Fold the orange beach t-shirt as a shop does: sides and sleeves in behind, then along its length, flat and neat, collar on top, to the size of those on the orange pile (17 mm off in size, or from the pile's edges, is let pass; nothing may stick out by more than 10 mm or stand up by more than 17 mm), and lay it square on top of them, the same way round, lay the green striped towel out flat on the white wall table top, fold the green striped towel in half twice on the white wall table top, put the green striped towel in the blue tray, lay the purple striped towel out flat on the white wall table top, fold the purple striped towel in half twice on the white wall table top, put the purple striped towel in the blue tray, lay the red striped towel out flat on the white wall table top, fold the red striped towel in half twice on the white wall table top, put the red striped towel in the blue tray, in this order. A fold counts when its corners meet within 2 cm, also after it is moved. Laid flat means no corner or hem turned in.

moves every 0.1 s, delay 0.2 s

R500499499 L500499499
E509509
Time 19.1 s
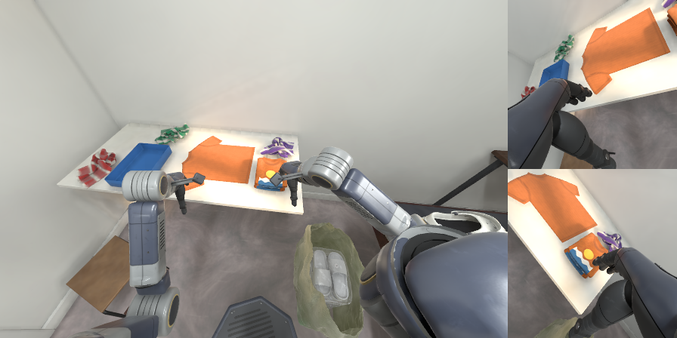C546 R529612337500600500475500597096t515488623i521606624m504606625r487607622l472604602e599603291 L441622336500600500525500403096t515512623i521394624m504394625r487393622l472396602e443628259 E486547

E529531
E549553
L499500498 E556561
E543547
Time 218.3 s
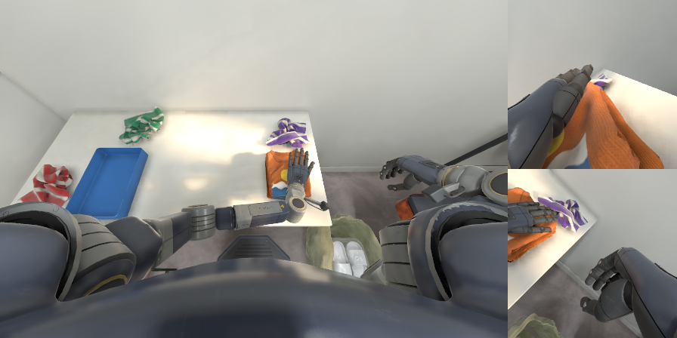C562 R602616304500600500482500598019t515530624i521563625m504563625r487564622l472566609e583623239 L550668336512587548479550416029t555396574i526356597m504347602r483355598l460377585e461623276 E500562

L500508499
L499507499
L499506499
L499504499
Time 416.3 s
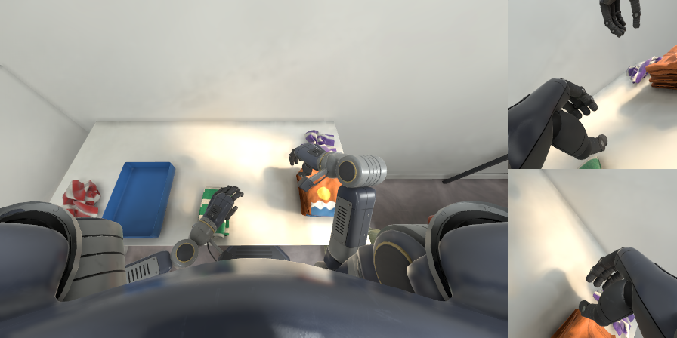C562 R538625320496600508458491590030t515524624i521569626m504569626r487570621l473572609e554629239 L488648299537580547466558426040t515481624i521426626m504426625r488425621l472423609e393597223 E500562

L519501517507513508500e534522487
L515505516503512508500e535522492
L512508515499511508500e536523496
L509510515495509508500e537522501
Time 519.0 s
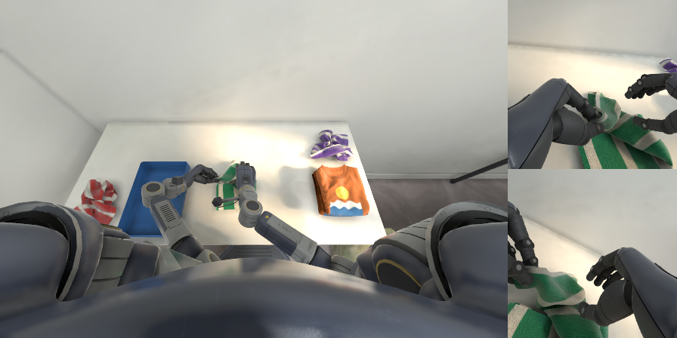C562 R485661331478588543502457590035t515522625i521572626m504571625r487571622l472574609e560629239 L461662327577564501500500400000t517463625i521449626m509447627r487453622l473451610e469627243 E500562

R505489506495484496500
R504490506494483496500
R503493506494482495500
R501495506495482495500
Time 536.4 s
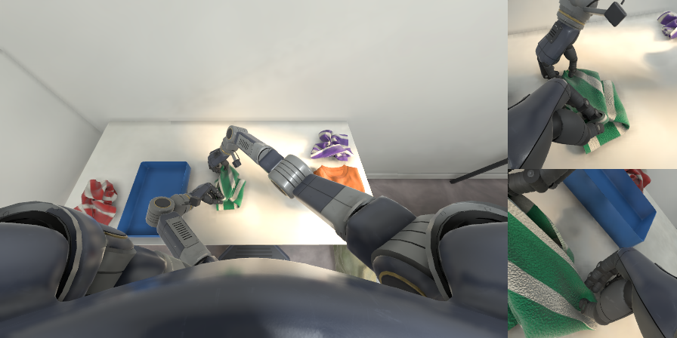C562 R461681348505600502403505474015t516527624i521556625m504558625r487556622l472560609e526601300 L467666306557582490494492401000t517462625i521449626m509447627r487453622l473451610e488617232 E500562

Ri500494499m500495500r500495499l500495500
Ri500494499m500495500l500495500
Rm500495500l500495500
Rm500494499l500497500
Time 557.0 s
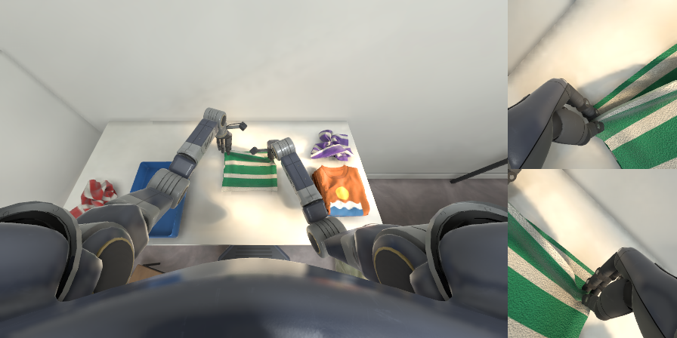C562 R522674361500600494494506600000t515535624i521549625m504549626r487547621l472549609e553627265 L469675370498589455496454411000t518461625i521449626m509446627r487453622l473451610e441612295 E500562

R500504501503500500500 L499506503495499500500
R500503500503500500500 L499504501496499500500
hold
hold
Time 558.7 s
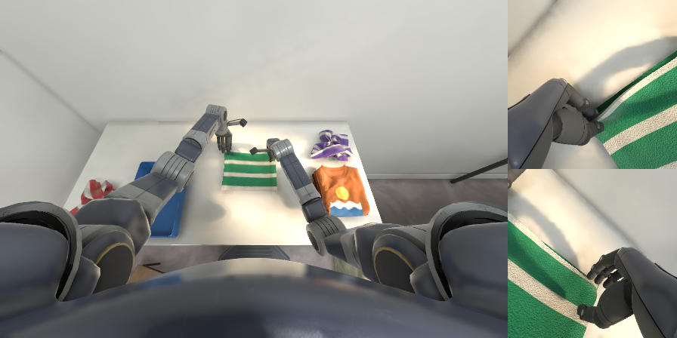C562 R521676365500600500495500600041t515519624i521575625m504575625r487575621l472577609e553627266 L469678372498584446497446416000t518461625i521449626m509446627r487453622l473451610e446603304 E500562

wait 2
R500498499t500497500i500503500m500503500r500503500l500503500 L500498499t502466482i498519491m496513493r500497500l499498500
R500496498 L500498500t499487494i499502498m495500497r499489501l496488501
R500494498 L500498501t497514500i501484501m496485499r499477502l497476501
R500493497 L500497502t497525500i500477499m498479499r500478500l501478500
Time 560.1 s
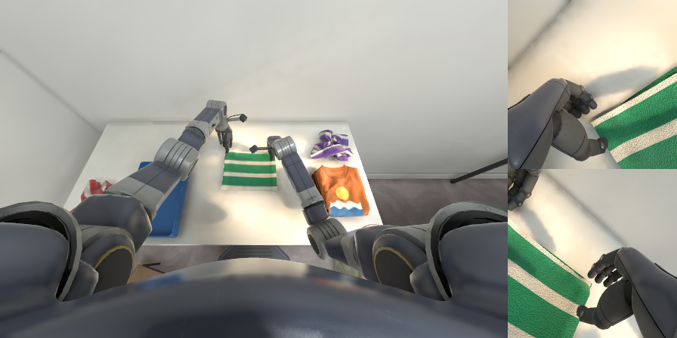C562 R521668362500600500495500600046t515517624i521577625m504577625r487578621l472580609e554628264 L469676377499584446497446416047t515484624i521422625m504422625r487423621l472421609e451595311 E500562

hold
hold
hold
R500497495500497500500 L501495498501501500500
R501494491500494500500 L502490497503502500500
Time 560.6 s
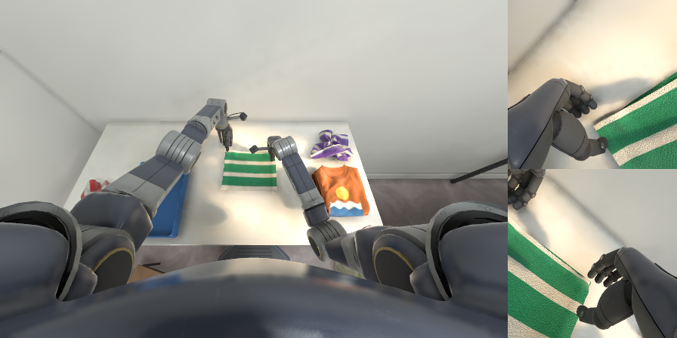C562 R521666361500600500495500600046t515517624i521577625m504577625r487578621l472580609e554628263 L469676379499584446497446416046t515484624i521422625m504422625r487422622l472421609e453592313 E500562

R501490486501491500500 L503485496504503500500
R500488482501488500500 L505481495505505500500
R500487481500485500500 L507478496506506500500
R501487481500484501500 L509479496506507499500
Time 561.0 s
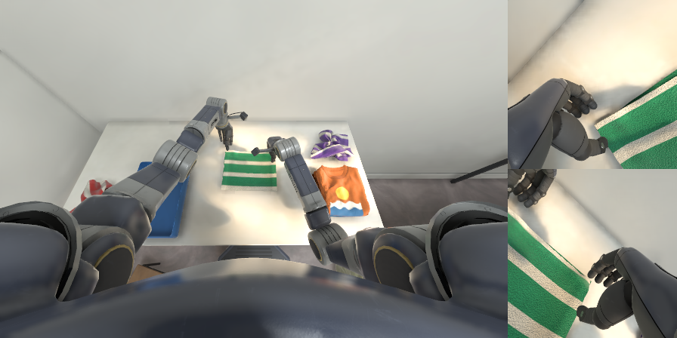C562 R522664357500600501486499599046t515517624i521577625m504577625r487578621l472580609e554629260 L470673378497586449495449414046t515484624i521422625m504422625r487422622l472421609e448598308 E500562

R502488482501485501500 L510481496506509499500
R501490483501485500500 L511483496505510499500
R501492484500484500500 L512485496505511499500
R501492486500484500500 L513487496505512499500
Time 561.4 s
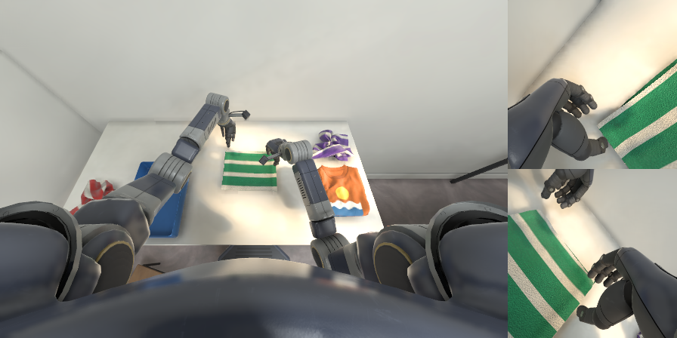C562 R522658350499600502464498593046t515517624i521577625m504577625r487578621l472580609e555629254 L473664378492590458485457411046t515484624i521422625m504422625r487422622l472421609e444604303 E500562

R501493487500485500500 L514489496504513498500
R501493487501485501500 L515489495504514498500
R501493488501485501500 L516490495504516498500
R501494488500486500500 L517490494503517498500e499498502
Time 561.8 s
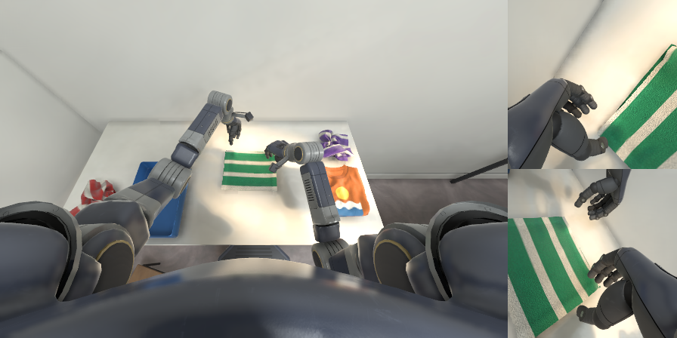C562 R522655344499600502443498582046t515517624i521577625m504577625r487578621l472580609e555629251 L479659377487593466468464412046t515484624i521422625m504422625r487422622l472421609e443607301 E500562

R500495489500486500500 L518491494503517498500
R500495490500486501500 L518492495503517498500
R501496491500486501500 L519493495503517497500
R501497491501486501500 L519494495503517497500
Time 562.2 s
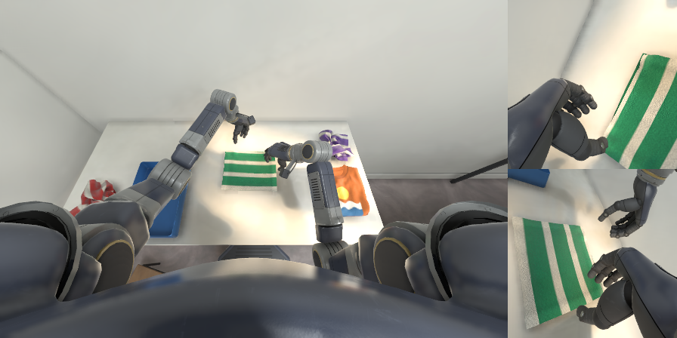C562 R522653339497600503426496568046t515517624i521577625m504577625r487578621l472580609e555629251 L486655375482595475446470421046t515484624i521422625m504422625r487422622l472421609e442607301 E500562

R500497492500487501500 L519495495502516497500
R500497493500487500500 L519495495502516497500
R501498493500487500500 L518496495502516497500
R500499493500488501500 L519497496502516497500
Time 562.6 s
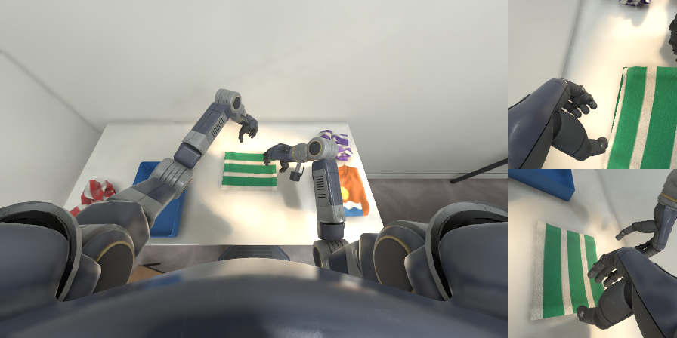C562 R522651335495600503414494551046t515517624i521577625m504577625r487578621l472580609e555629253 L494652374481597484427475437046t515484624i521422625m504422625r487422622l472421609e444606302 E500562

R500499493500488501500 L520496496502515497500
R500498494500488501500 L520496496502515497500
R500498494500488501500 L521497495501516496500
R500499494500488501500 L521497496501516496500
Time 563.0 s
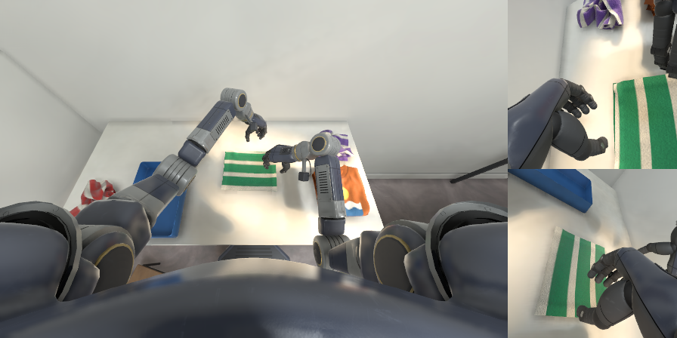C562 R523651333494600502406494533046t515517624i521577625m504577625r487578621l472580609e556629256 L503651373482598491413480456046t515484624i521422625m504422625r487422622l472421609e447605303 E500562

R500498495501488501500 L521498496501516497500
R500498496500489501500 L521498496501515497500
R500499496500490501500 L520498496500514497500
R500499497500491501500 L519498497500513497500
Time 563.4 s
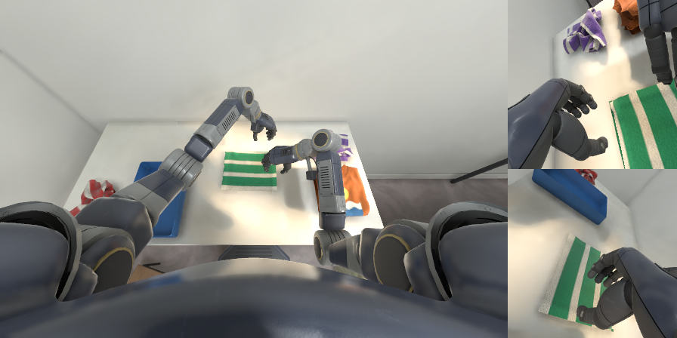C562 R523650331492600502402492515046t515517624i521577625m504577625r487578621l472580609e557629259 L512650372486599497404485478046t515484624i521422625m504422625r487422622l472421609e452601306 E500562

R500500497500493501500 L515499497500510498500
R499500498500495500500 L510499497500507498500
L504499498
R499499499
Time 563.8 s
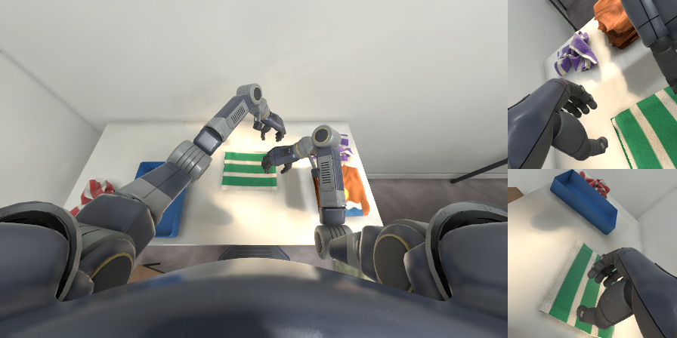C562 R523650329490600500400490502046t515517624i521577625m504577625r487578621l472580609e557628262 L521650371489599500401489497046t515484624i521422625m504422625r487422622l472421609e459596309 E500562

hold
hold
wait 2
L499499499
hold
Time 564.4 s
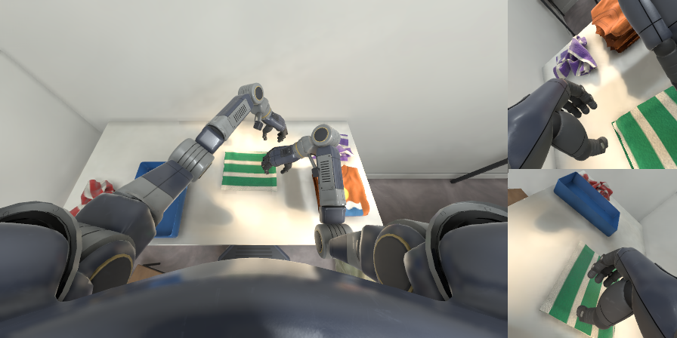C562 R523650329490600500400490500046t515517624i521577625m504577625r487578621l472580609e558628263 L522650371490600500400490500046t515484624i521422625m504422625r487422622l472421609e460596309 E500562

hold
R500501499 L499501499
R500507499e503508501 L499507499e499505502
R499516499e503517502 L499515498e499515502
R499522499e501522501 L499522499e501520501
R500526499e500521500 L500525499e503520500
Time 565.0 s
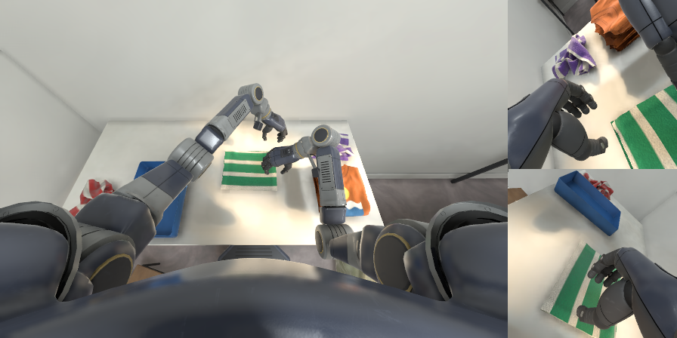C562 R523650330490600500400490500046t515517624i521577625m504577625r487578621l472580609e558627263 L522650371490600500400490500046t515484624i521422625m504422625r487422622l472421609e459594310 E500562

R500524499e500520500 L500523498e502519500
R500520499e500519501 L499520498e501519501
R499518499e500520502 L499519499e501518501
R499517499e500520502 L499518499e501519501
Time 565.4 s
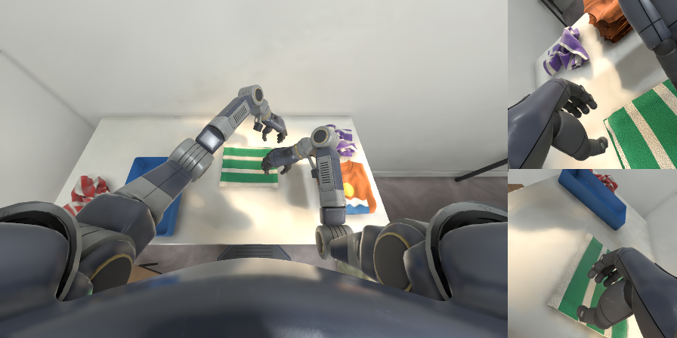C562 R523652329490600500400490500046t515517624i521577625m504577625r487578621l472580609e558627262 L522652370490600500400490500046t515484624i521422625m504422625r487422622l472421609e460595309 E500562

R499512499e501519504 L499512499e500518501
R500505499 Le500509501
hold
L500499498
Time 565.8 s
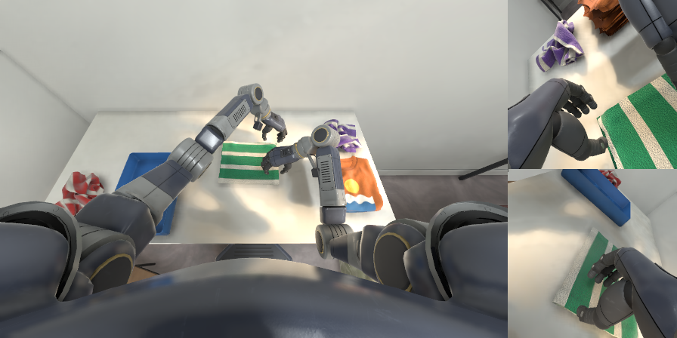C562 R522650329490600500400490500046t515517624i521577625m504577625r487578621l472580609e558627262 L521650371490600500400490500046t515484624i521422625m504422625r487422622l472421609e459595309 E500562

hold
hold
R499503499 L501502498
R499506498500500501500 L501505498
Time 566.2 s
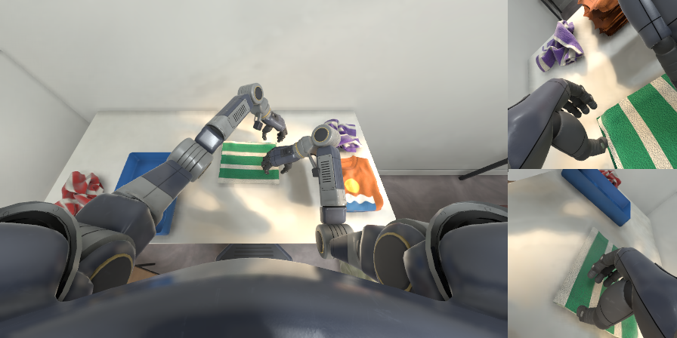C562 R523650330490600500400490500046t515517624i521577625m504577625r487578621l472580609e558628263 L522650371490600500400490500046t515484624i521422625m504422625r487422622l472421609e459596310 E500562

R498509497 L502509497
R499512497500500501500 L502512497501500500500
R499515497 L502514497
R499516498 L501515498
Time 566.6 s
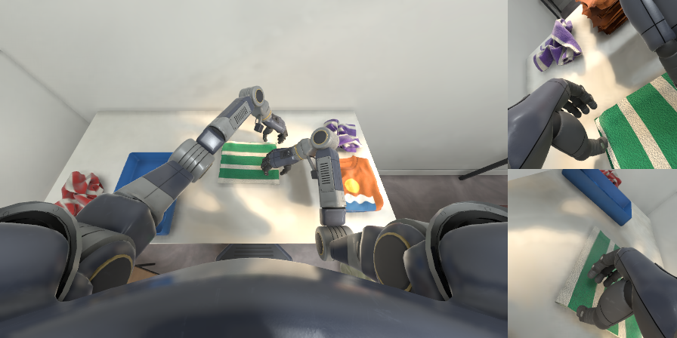C562 R522653329489599500401489500046t515517624i521577625m504577625r487578621l472580609e558628261 L523653370490600500400490500046t515484624i521422625m504422625r487422622l472421609e460596309 E500562

R499515499 L500514498
R499513499 L500513498
R499509499 L500510499
R500506499 L499506499
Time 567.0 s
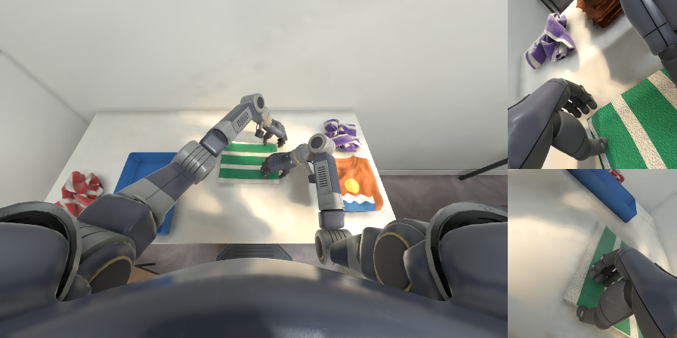C562 R522660329489599500401489500046t515517624i521577625m504577625r487578621l472580609e557629259 L523660370490600500400490500046t515484624i521422625m504422625r487422622l472421609e462597308 E500562

R500505499 L499504499
hold
Rt500498500m499500500
Lt501498500
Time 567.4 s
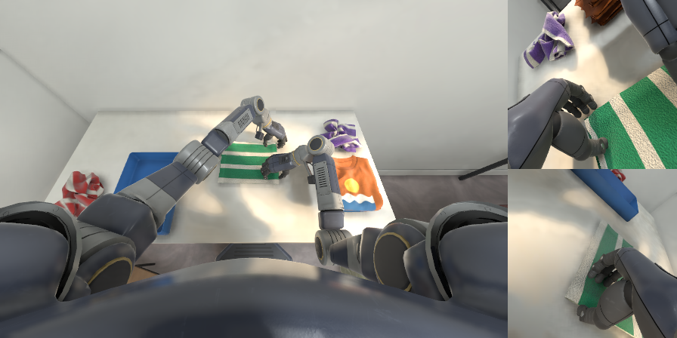C562 R522661329489599500401489500045t515518624i521578625m504577625r487578621l472580609e557629259 L524661371491600501400491500047t515485624i521424625m504422625r487422622l472421609e463596309 E500562

R499505499t500503500i500496500m500496500r500496500l500495500 Lt500495500i500503500m500504500r500504500l500505500
R497504499i500495500r500495500l500494500 L495504499t500494500i500504500r500505500
R494504499i500495500m500495500r500495500l500494500 L493504499m500504500r500505500l500505500
R493504499t500503501i500495500m500495500r500495500l500494500 L491503498t500495500i500504500m500504500r500505500l500505500
R492504498i500495500m500496500r500495500l500494500 L491503498t500496500i500504500m500504500r500505500l500505500
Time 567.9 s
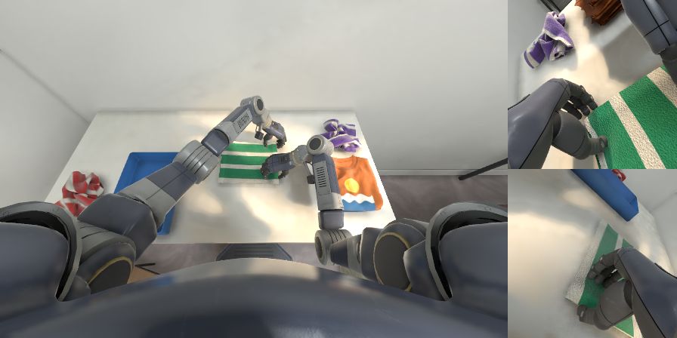C562 R521661329489599500401489500041t515518624i521574625m504574625r487574621l472575609e557629260 L523661371491600501400491500041t515482625i521425625m504426625r487426622l472425609e463596309 E500562

R492505498t500504500i500495500m500496500r500496500l500495500 L491503499t500496500i500504500m500504500r500505500l501505500
R492505498t500505500i500495500m500496501r500496500l500495500 L490503499t500497500i500504500m500505500r500505500l501505500
R491505498t500505500i500496500m500497501r500496500l500495500 L490503499t500497500i500504500m500505500r500505500l500505500
R492505498t500505500i500496500m500496501r500496500l500495500 L491503498t500498500i500504500m500505500r500505500l500505500
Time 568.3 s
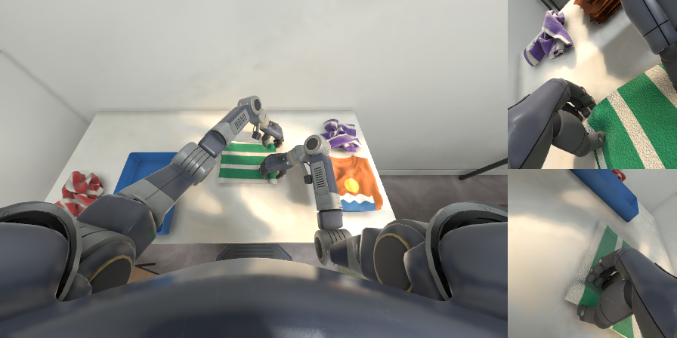C562 R519661329490599500401490500034t515519624i521567625m504567624r487568621l472568609e557629260 L520661370491600501400491500029t515474624i521429625m504430625r487432622l472431609e461598308 E500562

R494505498t500507500i500496501m500496501r500496500l500495500 Lt500498501i500504500m500505500r500506500l500505500
Ri500497501m500496501r500496500l500495500 Li500504500m500505500r500506500l500505500
Rt501507500i500496500m500496500r500496500l500495500 L497503499t501498501i500505500m500505500r500506500l500505500
Rt501507500i500495500m500495500r500496500l500495500 Lt501497500i500505500m500505500r500506500l500505500
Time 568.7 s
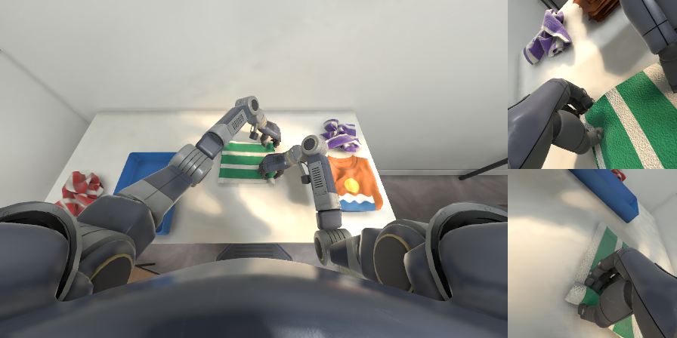C562 R517661329489599500401489500025t514521625i521560625m504561625r487562621l472561609e557629260 L518661370491600501400491500019t514469624i521433625m504437625r487439622l472438609e459599308 E500562

Rt501507500i500495500m500495500r500496500l500495500 Lt500497500i500505500m500505500r500506500l500505500
Rt500508500i500494500m500495500r500496500l500495500 Lt500496500i500506500m500506500r500506500l500505500
Rt500509500i500498500m500495500r500496500l501495500 Li500506500m500506500r500506500l500505500
Rt500506499i500497499m500499500r500494500 Lt500501500i500507499m501506499r500505500l500505500
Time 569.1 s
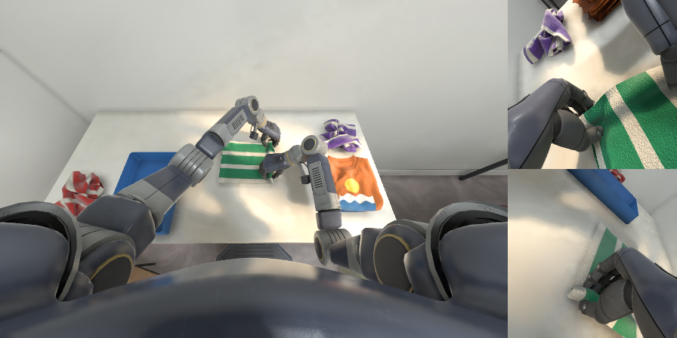C562 R517661329489599500401489500016t515526625i521556626m504556626r487557621l472555609e557629260 L518661370490600501400490500011t515466624i521438626m504442626r487447622l472444609e459599308 E500562

Rt502521494i499488496m500494497r500491500l500496500 Li499508499m501507499l501504500
Rt504535486i499480492m501490495 Li499508499m500507499
Rt505542480i498475489m501487494 Li500507499m500507499
Li500507499m500505499
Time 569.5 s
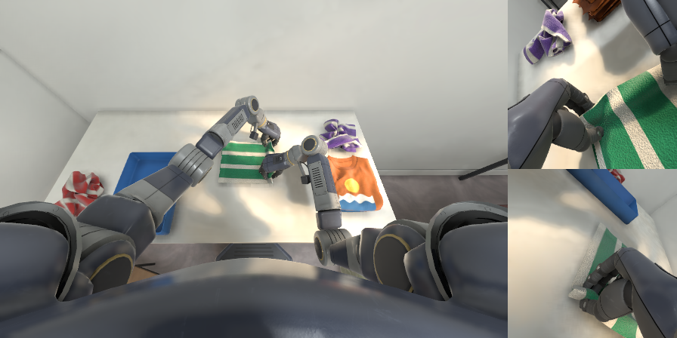C562 R517661329488599500401488500010t515530625i520554626m504555625r487550622l472550609e557629260 L518661370490600501400490500007t515468624i521444626m504448626r487453622l472450609e459599308 E500562

Rm500491496 Li500507498
Rt503539481m500490496 Lt501492498i499505498m500504498
Ri498477489 Lt502477493i498511495m501507496
Rt503540481m501490495 Lt504465485i498518491m501511494
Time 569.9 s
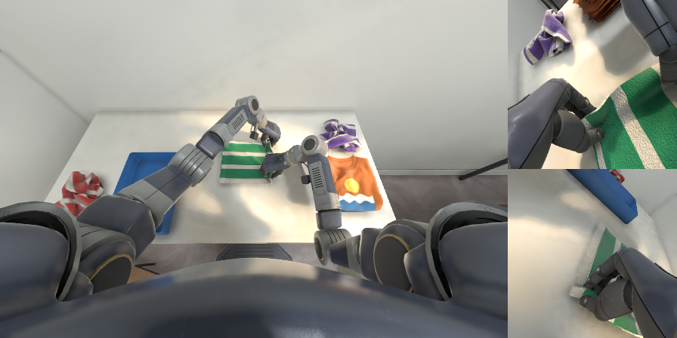C562 R517661329488599501401488500005t517532624i521552626m504552624r487548622l472549609e557629259 L519661370490600501400490500005t515470625i522448626m504451626r487453622l473451609e459599308 E500562

R499504498i498477489m502489495 L497503499t505461481i498521490m502512493
R499501498t503541480 L497500499
R498497497i498477489 L497496499500501499500
R496493497500500498500 L496492499t506463482i497520490
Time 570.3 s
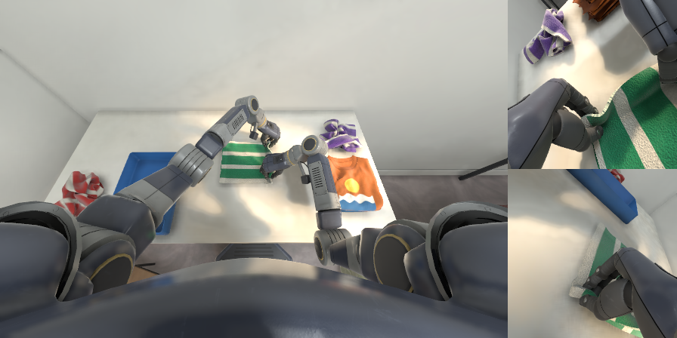C562 R517661330489599500401489500004t517532625i521551626m505551625r487548622l472549609e557629260 L518661370490600501400490500000t514466624i521450625m504452626r487453622l473451609e459599308 E500562

R494489498t503541480 L494488499500500498500i497521490
R493487498500500497500i498476488 L492486499500500497500
R491486499500500497500 L490486498500500497500t506464482i497522489
R488487499500500497500m499488494 L488487499500500497500
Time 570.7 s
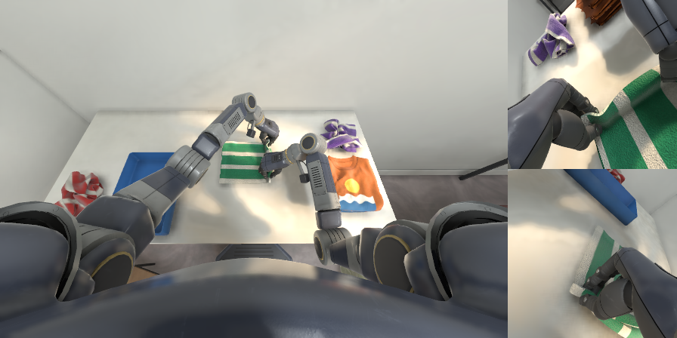C562 R515657329491600500400491500004t518533625i521552626m506551625r487547622l472549609e557629259 L516657370493600501400493500000t514463624i522449626m502453625r487453622l473451609e456600307 E500562

R486488499500500497500 L486488499500500497500i497523489
R485490499500500496500 L484490499500500496500t506464481
R485491499500500496500m497489494 L484491499500500496500
R484493498500500496500 L484492499500500496500t506463481
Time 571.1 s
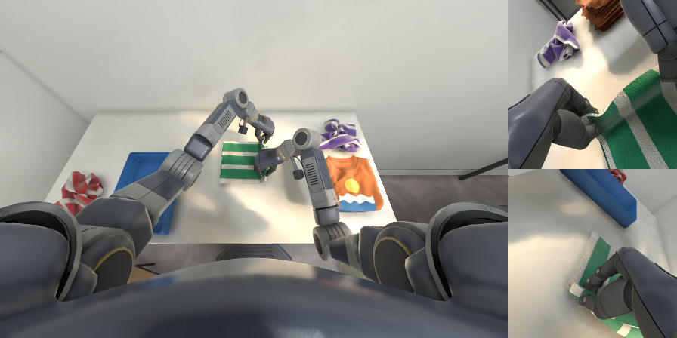C562 R510652329496600500400496500004t518532625i521551626m508550625r487547622l472549609e557628263 L511652370497600501400497500000t514463624i522450626m502453626r487453622l473451609e452602305 E500562

R485494499500500496500 L484494499500500496500
R484495499500500495500 L484495499500500496500
R484496499500500495500 L484495500500500496500e488501499
R485496499500500496500 L484497499500500496500
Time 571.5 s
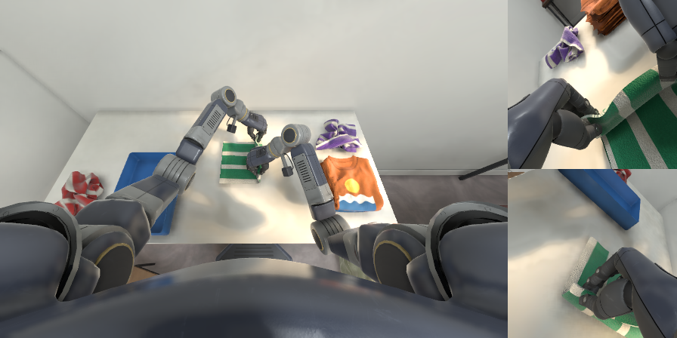C562 R504649329502600500400502500004t518532625i521551626m507550625r487547622l472549609e556627267 L505649370504600501400504500000t514463624i522450626m502453626r487453622l473451609e447605303 E500562

R487497499501500496500 L486498499500500497500
R490499499501500496500 L490499499500500498500
R493499499 L494498499500500498500
L497499499
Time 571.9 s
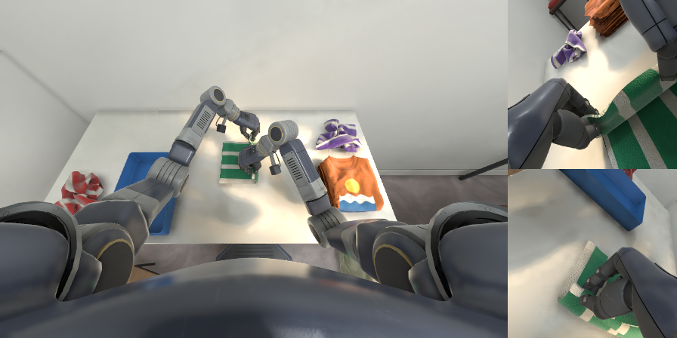C562 R498648329509600500400509499004t518532625i521551626m507550625r487547622l472549609e555626272 L498648370509600501400509500000t514463624i522450626m502453626r487453622l473451609e442606302 E500562

hold
hold
hold
hold
hold
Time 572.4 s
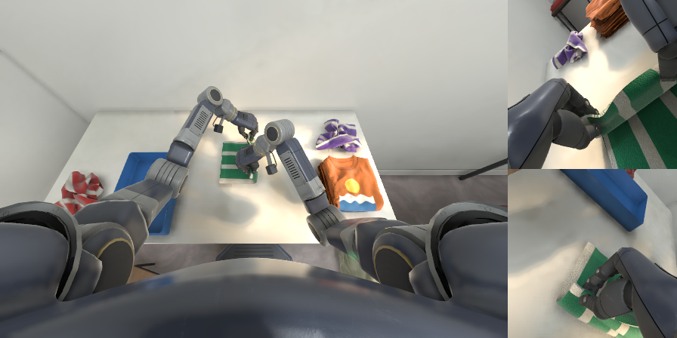C562 R496648329510600500400510499004t518532625i521551626m507550625r487547622l472549609e554625273 L497648370511599501401511500000t514463624i522449626m502453626r487453622l473451609e441606301 E500562

L501499499
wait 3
R498499499500500499500 L498498499
R496499499500500498500 L495496499500500499500
R494499499500500497500 L492494500500500498500
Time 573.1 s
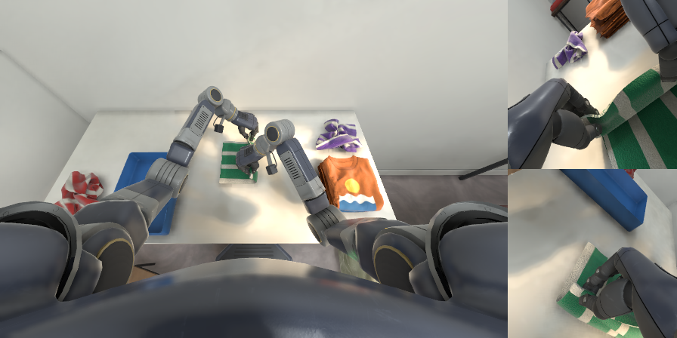C562 R497648329510600500400510499004t518532625i521551626m507550625r487547622l472549609e554625273 L498648370510599501401510500000t514463624i522449626m502453626r487453622l473451609e441606301 E500562

R492499499500500496500 L490493500500500497500
R490499499500501496500 L488494499500500497500
R490499499500501495500 L486495499500500496500
R490499499500500495500 L486496500500501496500
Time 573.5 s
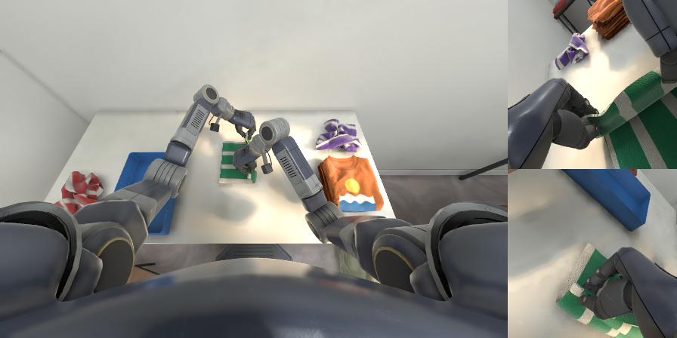C562 R494648329514599500401514499004t518532625i521551626m507550625r487547622l472549609e553624275 L495646370513599501401513500000t514463624i522449626m502453626r487453622l473451609e440607301 E500562

R490500499500500495500 L486498500500500496500
R490501499500500495500 L486501500500500496500
R491502499500500495500 L486503500500500496500
R491503499501500495500 L486505500500500495500
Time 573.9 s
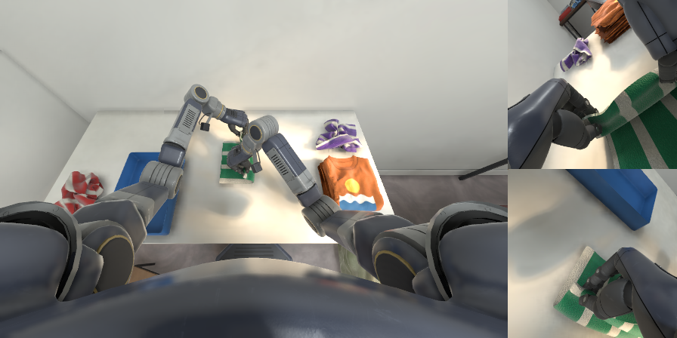C562 R490647329521598500402521500004t518532625i521551626m507550625r487547622l472549609e551622280 L489644370519598501402519500000t514463624i522449626m502453626r487453622l473451609e437607300 E500562

R491504498500500494500 L487506500500500495500
R491505498500500494500 L487507500500500495500
R491505499500500494500 L487507500500500495500
R491506499500500495500 L488508501500500496500
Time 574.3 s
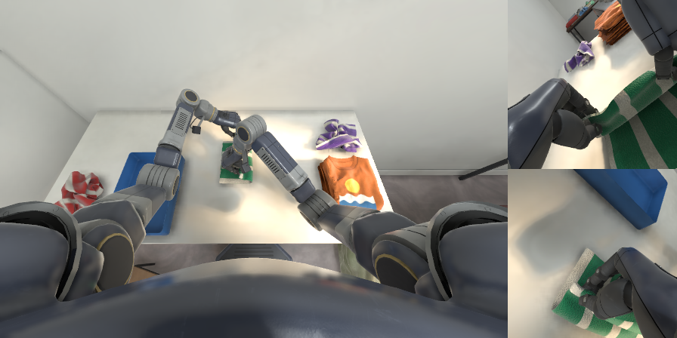C562 R486649329529596500404529500004t518532625i521551626m507550625r487547622l472549609e547620283 L483646370526597500403526500000t514463624i522449626m502453626r487453622l473451609e435608299 E500562

R492506499500500495500 L489508501501500496500
R494507499500500495500 L491508500501500496500
R494507498500500495500 L492508500500500496500
R495505498500500496500 L494506500
